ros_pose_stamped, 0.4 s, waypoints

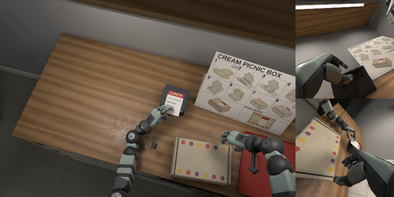R 650 -132 1003, -4 -8 -100, 41 91 -8, 42, tips 13 12 105, 18 67 106, 4 67 105, -11 68 102. L 751 133 937, 64 -67 -39, -50 3 -87, 11, tips 13 -23 104, 12 -56 105, 5 -36 63, -9 -34 55. Base. Camera 395 145 1952, 36 9 -93, 25 -97 0
right_pose: {position: {x: 0.6498, y: -0.1321, z: 1.0026}, orientation: {x: -0.210, y: -0.977, z: 0.041, w: 0.009}}
right_gripper: {position: 0.0421}
right_thumb: {thumb_x: 0.0126, thumb_y: 0.0120, thumb_z: 0.1046}
right_index: {index_x: 0.0176, index_y: 0.0665, index_z: 0.1056}
right_middle: {middle_x: 0.0037, middle_y: 0.0668, middle_z: 0.1052}
right_ring: {ring_x: -0.0107, ring_y: 0.0675, ring_z: 0.1023}
left_pose: {position: {x: 0.7508, y: 0.1326, z: 0.9371}, orientation: {x: -0.439, y: 0.707, z: -0.543, w: 0.113}}
left_gripper: {position: 0.0110}
left_thumb: {thumb_x: 0.0128, thumb_y: -0.0227, thumb_z: 0.1043}
left_index: {index_x: 0.0124, index_y: -0.0561, index_z: 0.1052}
left_middle: {middle_x: 0.0054, middle_y: -0.0365, middle_z: 0.0627}
left_ring: {ring_x: -0.0085, ring_y: -0.0342, ring_z: 0.0550}
base: {forward: 0.0000, left: 0.0000, turn_left: 0.000}

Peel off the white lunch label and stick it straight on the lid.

right_pose: {position: {x: 0.6496, y: -0.1323, z: 1.0027}, orientation: {x: -0.210, y: -0.977, z: 0.042, w: 0.009}}
right_gripper: {position: 0.0423}
right_thumb: {thumb_x: 0.0127, thumb_y: 0.0116, thumb_z: 0.1046}
right_index: {index_x: 0.0175, index_y: 0.0667, index_z: 0.1056}
right_middle: {middle_x: 0.0037, middle_y: 0.0671, middle_z: 0.1053}
right_ring: {ring_x: -0.0108, ring_y: 0.0678, ring_z: 0.1023}
left_pose: {position: {x: 0.7507, y: 0.1327, z: 0.9377}, orientation: {x: -0.439, y: 0.707, z: -0.543, w: 0.113}}
left_gripper: {position: 0.0022}
left_thumb: {thumb_x: 0.0129, thumb_y: -0.0289, thumb_z: 0.1043}
left_index: {index_x: 0.0137, index_y: -0.0486, index_z: 0.1053}
left_middle: {middle_x: 0.0044, middle_y: -0.0365, middle_z: 0.0623}
left_ring: {ring_x: -0.0085, ring_y: -0.0339, ring_z: 0.0550}
base: {forward: -0.0001, left: 0.0000, turn_left: 0.000}
